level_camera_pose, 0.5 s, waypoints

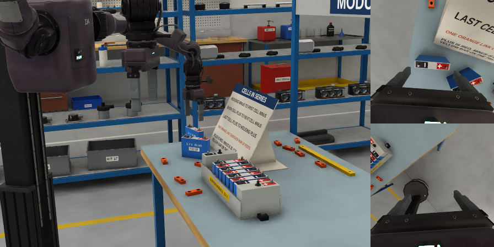R -98 221 1112, 0 100 0, -23 0 -97, 110. L 21 495 2123, 0 100 -1, 47 -1 -88, 110. Base. Camera 638, -1 24 97, 100 3 0
R475555528500600500477500403110 L505624781500600499547499412110 B500500500

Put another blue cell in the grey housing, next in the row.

L505635780500600500547500412110
